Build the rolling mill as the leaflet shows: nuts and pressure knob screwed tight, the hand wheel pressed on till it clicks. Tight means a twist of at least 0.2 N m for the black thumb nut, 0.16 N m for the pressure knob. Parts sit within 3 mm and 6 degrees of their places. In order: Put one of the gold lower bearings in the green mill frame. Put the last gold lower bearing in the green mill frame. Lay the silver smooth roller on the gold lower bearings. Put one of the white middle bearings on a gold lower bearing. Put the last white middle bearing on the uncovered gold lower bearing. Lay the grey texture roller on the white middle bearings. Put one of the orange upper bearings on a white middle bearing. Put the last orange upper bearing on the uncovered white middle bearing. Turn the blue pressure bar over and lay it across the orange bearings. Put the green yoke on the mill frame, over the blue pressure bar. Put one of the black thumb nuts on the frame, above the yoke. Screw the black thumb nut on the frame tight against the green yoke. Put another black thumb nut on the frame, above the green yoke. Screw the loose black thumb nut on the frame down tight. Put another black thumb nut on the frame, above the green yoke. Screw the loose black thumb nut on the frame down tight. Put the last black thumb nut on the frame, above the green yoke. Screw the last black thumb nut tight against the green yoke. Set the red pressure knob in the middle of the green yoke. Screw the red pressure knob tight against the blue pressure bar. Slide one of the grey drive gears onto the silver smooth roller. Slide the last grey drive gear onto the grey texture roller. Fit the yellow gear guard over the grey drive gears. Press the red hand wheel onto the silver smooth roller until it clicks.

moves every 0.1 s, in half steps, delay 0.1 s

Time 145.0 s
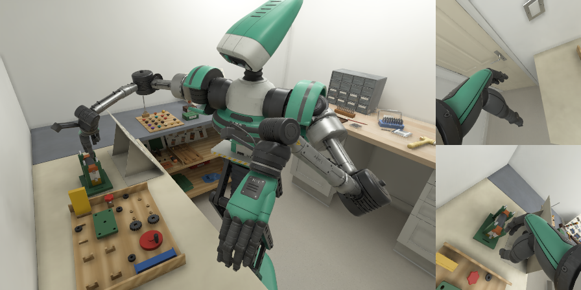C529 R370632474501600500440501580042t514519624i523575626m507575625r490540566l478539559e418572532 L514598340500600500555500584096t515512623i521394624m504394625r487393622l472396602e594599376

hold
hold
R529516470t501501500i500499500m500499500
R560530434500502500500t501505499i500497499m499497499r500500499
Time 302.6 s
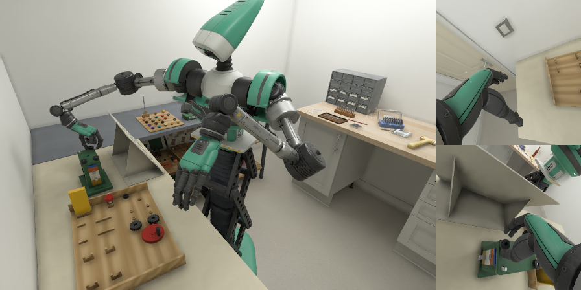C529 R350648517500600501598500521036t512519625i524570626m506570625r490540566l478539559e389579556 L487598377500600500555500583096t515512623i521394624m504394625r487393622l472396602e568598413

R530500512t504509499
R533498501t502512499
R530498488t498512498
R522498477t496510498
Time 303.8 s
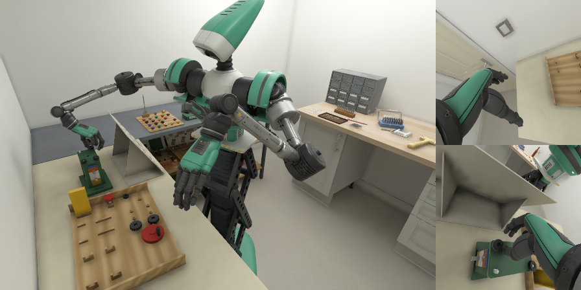C529 R352647513500600501598500521028t511527624i524570626m506570625r490540566l478539559e389580555 L487598377500600500555500583096t515512623i521394624m504394625r487393622l472396602e568598413

R491500527t505496501
R505500527t503499500
R514498522t501503500
R522498515t500505499
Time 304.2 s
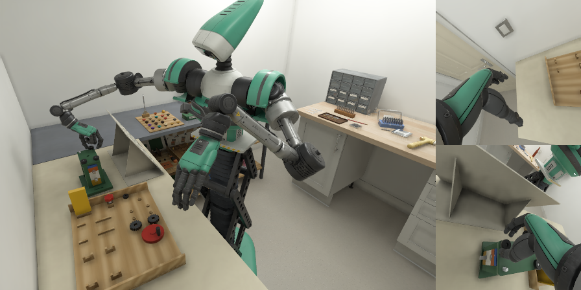C529 R350648518500600501598500521037t516518625i524570626m506570625r490540566l478539559e389580557 L487598377500600500556500583096t515512623i521394624m504394625r487393622l472396602e568598413

R526498506t499507499
R529500496t498509499
R529498487t496511499
R522498477t494512498
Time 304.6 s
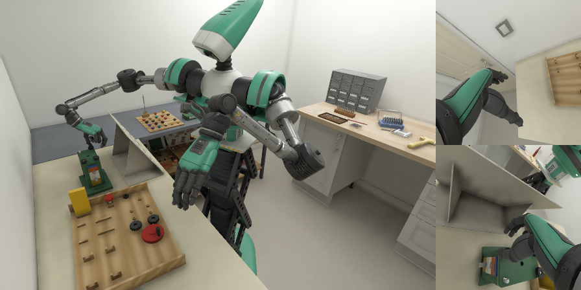C529 R354648520500600501598500520038t520517625i524570626m506570625r490540566l478539559e391578562 L487598377500600500556500583096t515512623i521394624m504394625r487393622l472396602e568598413

R513498469t491510498
R501498465t488506498
R488498470t490499500
R477502482t497496501
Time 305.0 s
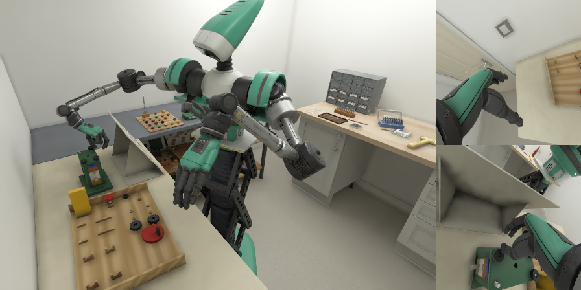C529 R357648516500600501598500520024t514531623i524570626m506570625r490540566l478539559e390578561 L487598377500600500555500583096t515512623i521394624m504394625r487393622l472396602e568598413

R472502493t502494501
R473500505t504495501
R477498511t505496501
R478500514t505497501
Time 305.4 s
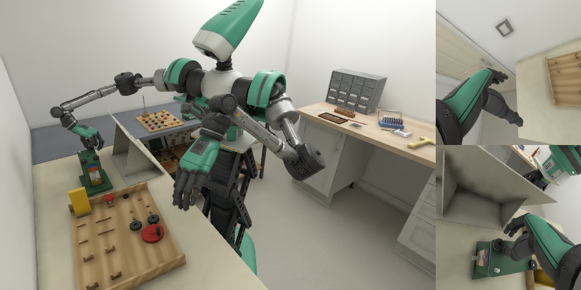C529 R352648513500600501598499521029t511526624i524570626m506570625r490540566l478539559e389580555 L487598377500600500555500583096t515512623i521394624m504394625r487393622l472396602e568598413

R477500511t506498501
R483500507t505499500
Rt501500500
R499500502t499501500
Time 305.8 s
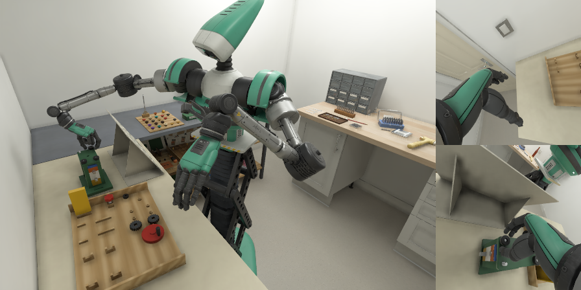C529 R347648515500600501598500521033t516523625i524570626m506570625r490540566l478539559e389581552 L487598377500600500556500583096t515512623i521394624m504394625r487393622l472396602e568598413

hold
hold
hold
R508498506
R515498514
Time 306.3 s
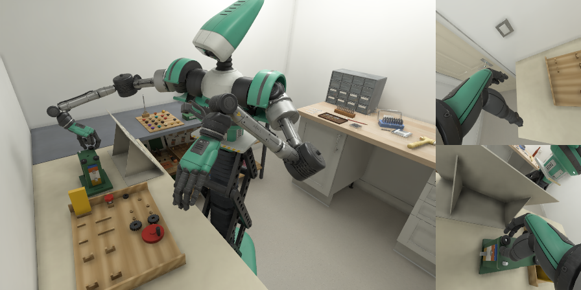C529 R347648516500600501598500521032t516524625i524570626m506570625r490540566l478539559e389581552 L487598377500600500556500583096t515512623i521394624m504394625r487393622l472396602e568598413

R519498520
R521498521
R523500516t500504499
R530500508498500499500t500507499
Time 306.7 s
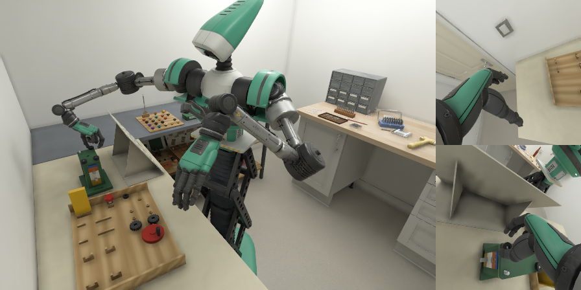C529 R351648519500600501598500521038t515517625i524570626m506570625r490540566l478539559e390579558 L487598377500600500556500583096t515512623i521394624m504394625r487393622l472396602e568598413

R530498497t499509499
R530498488t497511498
R522498477t494511498
R512498470t491509498
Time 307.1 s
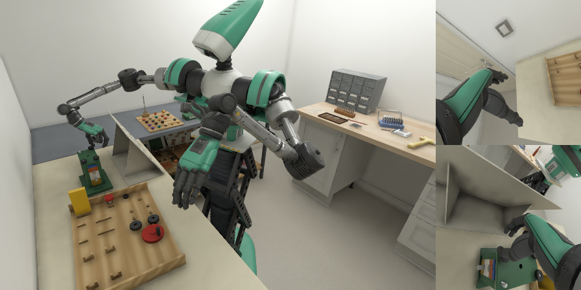C529 R356648520500600501598500520033t522523625i524570626m506570625r490540566l478539559e391578563 L487598378500600500556500583096t515512623i521394624m504394625r487393622l472396602e568598413

R499498466t490505499
R487500471t494499500e492504471
R477502482t499496501
R472500493t502494501
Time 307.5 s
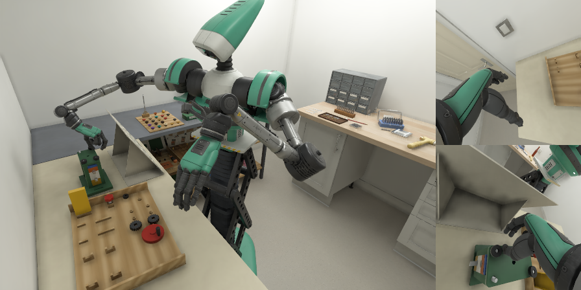C529 R356648514500600500598500521025t512530623i524570626m506570625r490540566l478539559e390579560 L487598377500600500555500583096t515512623i521394624m504394625r487393622l472396602e568598413

R473500505t503495501
R476498513t504493501
R483500521t505494502
R491500527t507497501
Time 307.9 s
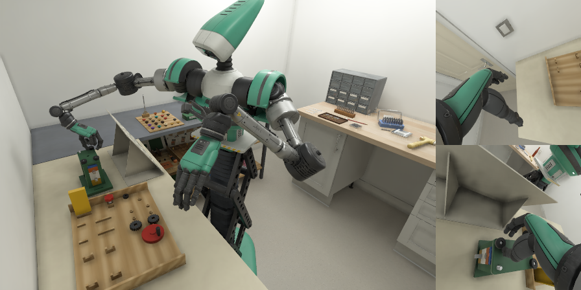C529 R350648514500600500598500521032t511523624i524570626m506570625r490540566l478539559e389580555 L487598377500600500555500583096t515512623i521394624m504394625r487393622l472396602e568598413

R501500530t507499501
R512500526t505502500
R523500518t503504500
R530498508t500504499
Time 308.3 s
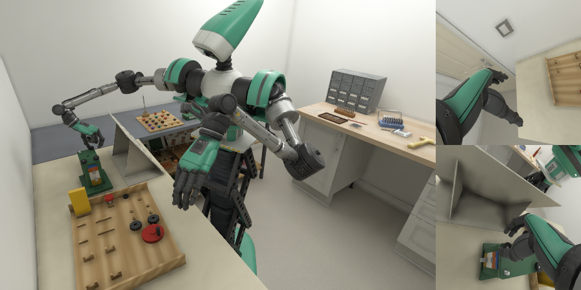C529 R351648520500600500598500521036t518520625i524570626m506570625r490540566l478539559e390579558 L487598377500600500556500583096t515512623i521394624m504394625r487393622l472396602e568598413

R529498496t499504499
R526498488t497505499
R519498480t495505499
R510500471t492504499
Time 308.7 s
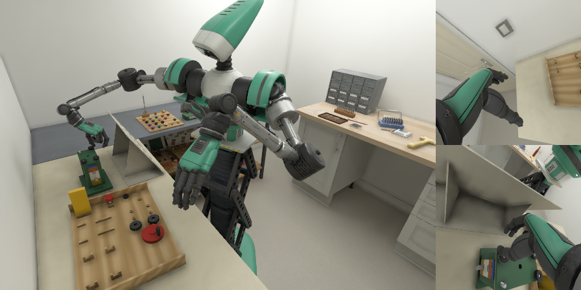C529 R356648520500600500598500520032t522524624i524570626m506570625r490540566l478539559e391577563 L487598377500600500556500583096t515512623i521394624m504394625r487393622l472396602e568598413

R498500468t490501500
R487500472t490497500
R477500480t493494501
R469500490t496493501
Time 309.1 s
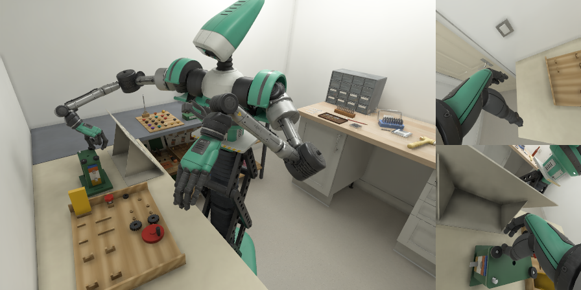C529 R356648514500600500598500521026t513529623i524570626m506570625r490540566l478539559e390578560 L487598377500600500555500583096t515512623i521394624m504394625r487393622l472396602e568598413

R470500503t499493501
R475500510t501495501
R478500514t503497501
R480500510t504498501
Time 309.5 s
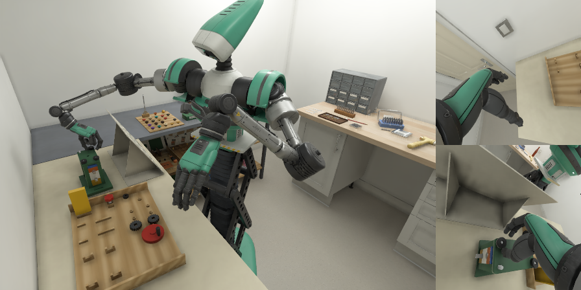C529 R350648515500600500598500521033t510522624i524570626m506570625r490540566l478539559e389580555 L487598377500600500556500583096t515512623i521394624m504394625r487393622l472396602e568598413

R486500506t503501500
Rt502502500
hold
R500500500
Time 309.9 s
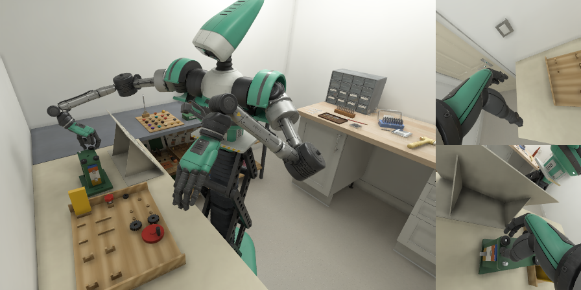C529 R347648516500600500598500521033t514523625i524570626m506570625r490540566l478539559e389581553 L487598377500600500556500583096t515512623i521394624m504394625r487393622l472396602e568598413

Rt501501500
hold
Rt501504500i500497500m500497500
Rt500506500i500494500m500495500
Rt500506500m500495500
Rt500506500i500494500m500495500
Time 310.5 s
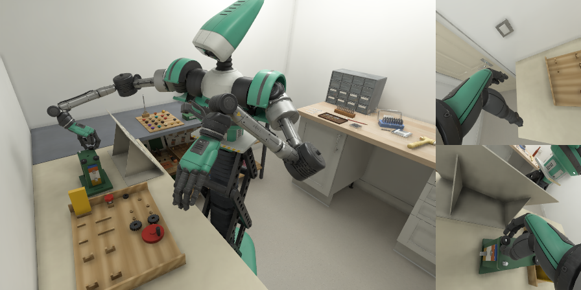C529 R347648516500600500598500521024t515528625i524566626m506566625r490540566l478539559e389581553 L487598377500600500556500583096t515512623i521394624m504394625r487393622l472396602e568598413

Rt500501500i500494500m500495500
Rt500507498i499496499m500497499
Rt502522492i498490496m500491495r500500498l501500498
Rt504535484i497485493m499485492r500500497
Rt504537483i497482493m499483492l501501497
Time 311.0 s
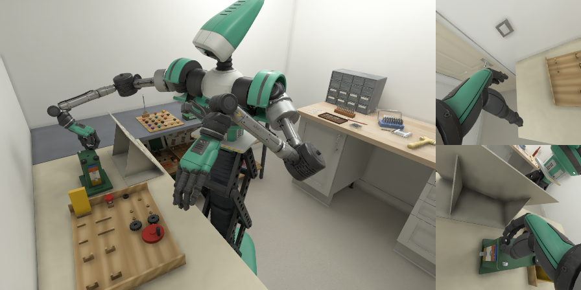C529 R347648516500600500598500521018t515530625i524563626m506564625r490540565l478539559e389581553 L487598377500600500556500583096t515512623i521394624m504394625r487393622l472396602e568598413

Rr500500497
R502498501500506500500i497481493r500500497l501500498
R502498501500538500500l500500498
R502500501500574500500r500500497l500500498
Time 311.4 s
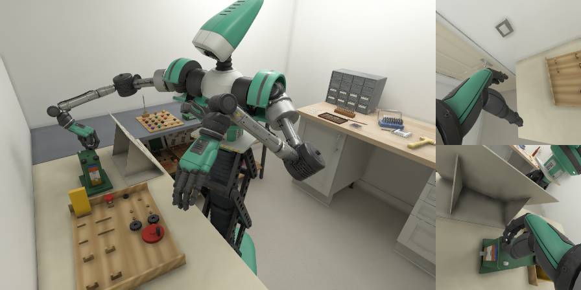C529 R347648516500600500598500519016t515532624i524563625m505563625r490540561l479540556e389581553 L487598377500600500556500583096t515512623i521394624m504394625r487393622l472396602e568598413

R502500501499592502500
R502500501499596502500r500501497l500501498
R502500501499596502500
R502500501497590501500
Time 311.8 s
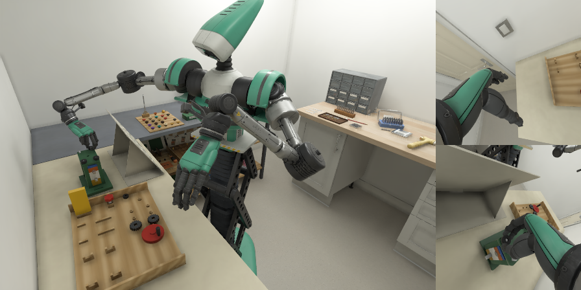C529 R347648516500600501592501461016t514532624i524562625m505563625r490541559l479540553e391578563 L487598377500600500556500583096t515512623i521394624m504394625r487393622l472396602e568598413

R501500498498558499500r500501499l500501499
R501500498498524499500
hold
Rt507536483r499501499l500500499
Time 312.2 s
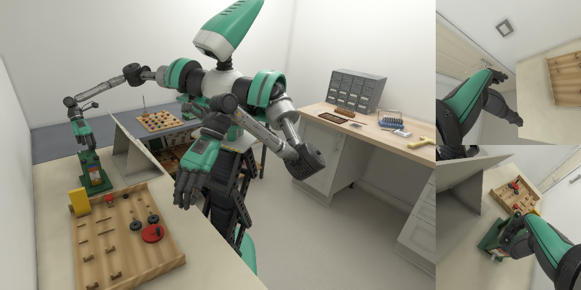C529 R348648516500600501567500426016t513532624i524562625m505563625r490542557l478542552e395573572 L487598377500600500556500583096t515512623i521394624m504394625r487393622l472396602e568598413

R501500498500506500500
R501500498499538502500
R501500498499572502500e529462554
R502500501499592502500
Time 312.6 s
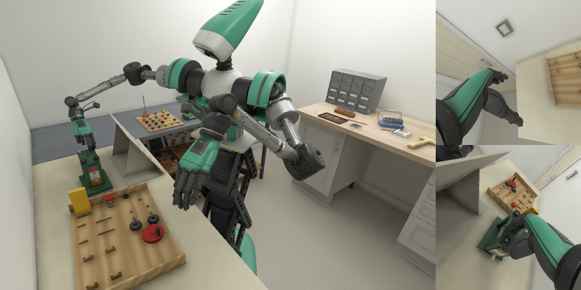C529 R348649516500600500558500419016t514532624i524562625m505562625r489543556l478542551e396571575 L487598377500600500556500583096t515512623i521394624m504394625r487393622l472396602e568598413

R502500501499596502500
R500500500499596502500
R498500499499590502500t510535483
R498500499499558502500
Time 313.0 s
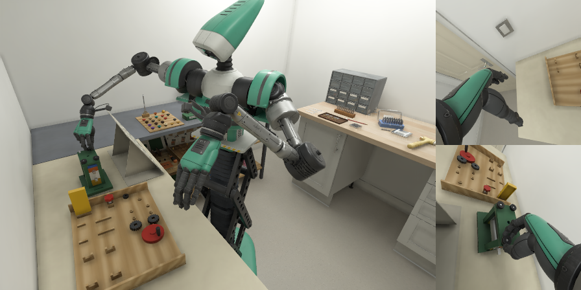C529 R349649516500600501495501400015t509532623i524561625m505564625r489543556l478542551e404561586 L487598377500600500555500583096t515512623i521394624m504394625r487393622l472396602e568599413

Rt515535483m500482491
hold
R496498500500502500500
Rt517535483
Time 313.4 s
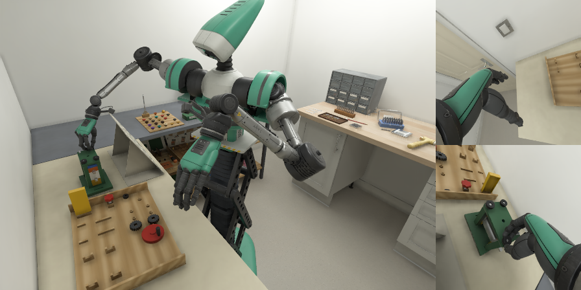C529 R349649516500600501470501405014t507533623i524560625m505564625r489543556l478542551e407556588 L487598377500600500556500583096t515512623i521394624m504394625r487393622l472396602e568599412

hold
Rt514528489i497488495m501486494
R496500500500502500500t505510498i499496499m500495499
R496500500500496500500t499500500i500501500m499500500
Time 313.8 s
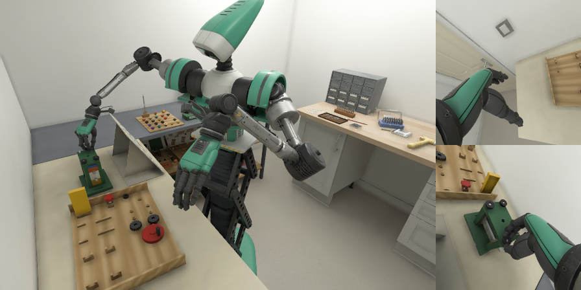C529 R349649516500600501469501405015t508532623i524560625m506564625r489543556l478542551e407556588 L487598377500600500556500583096t515512623i521394624m504394625r487393622l472396602e568599413

R496500503502462501500t500499500i500501500m499501500
R496500503503422499500t500499500i500502500m500502500
R496500500501398498500t500498500i500502500m500502500
R496500498499390497500t501493500i499504500m500506500r500499501l500499501
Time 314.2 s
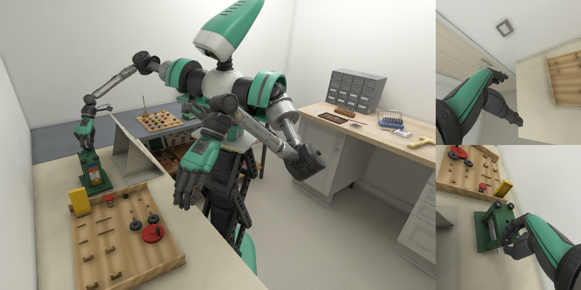C529 R349648516500600501505501400020t508530624i525564625m505566625r489543556l478542551e404561586 L487598377500600500555500583096t515512623i521394624m504394625r487393622l472396602e568599413

R498500499499388497500t504493500i499506500m501506500r500499504
R498498499501388498500t505495501i499506500m501503500l501498505
R501498498501388498500t505499500i499503500m501499500r500499507l501499504
R501498498501390498500m501498500
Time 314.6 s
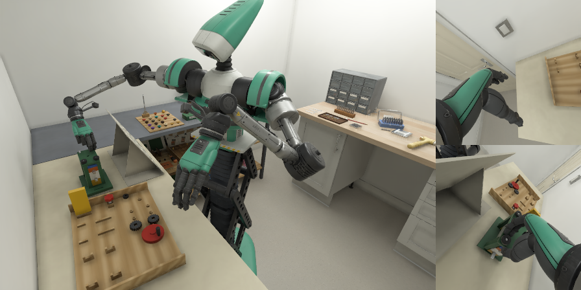C529 R347648516499600500574501433033t512523624i524570625m505572625r490541560l478540554e395573573 L487598377500600500556500583096t515512623i521394624m504394625r487393622l472396602e568599413

R501498498501424498500t502501500i500499500r500499505l501499503
R501498498503466499500r500500502l501499503
hold
R502500501501498498500t501500500r500500501l500500502
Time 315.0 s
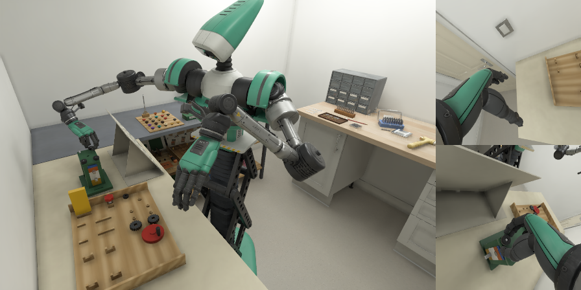C529 R347648516499600500596501472031t514524624i524570625m506570625r490540565l479539558e391579561 L487598377500600500556500583096t515512623i521394624m504394625r487393622l472396602e568599412

hold
hold
Rt500501500i500499500m500498500
Rt500505500i500495500m500495500
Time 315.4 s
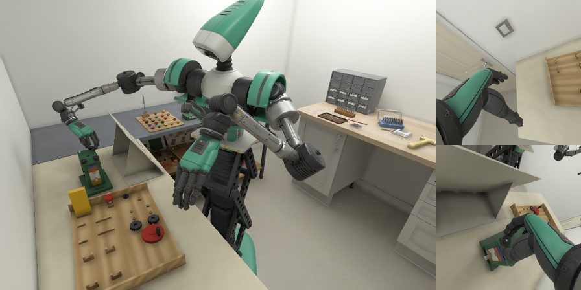C529 R347648516500600500596500472031t515524624i524570625m506570625r490540566l478539559e390579560 L487598377500600500556500583096t515512623i521394624m504394625r487393622l472396602e568599413

R500498500m500495500
Rt500504500i500495500m500495500
Rt500504500i500495500m500494500
Rt500504500i500495500m500499499
Rt500504499i499498499m500497498
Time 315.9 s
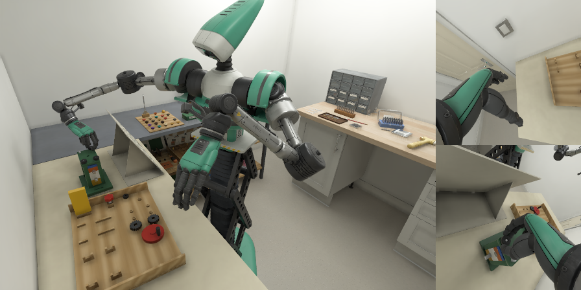C529 R348648516500600500596500472020t515529625i524564626m506564626r490540566l478539559e390579560 L487598377500600500556500583096t515512623i521394624m504394625r487393622l472396602e568599413

Rt502518494i498492497m500490496r500500497l501501498
Rt503526490i498487495m499486494
Rr500500497l501501497
Ri498486495m499486494r500500497
Rt502524491l500500498
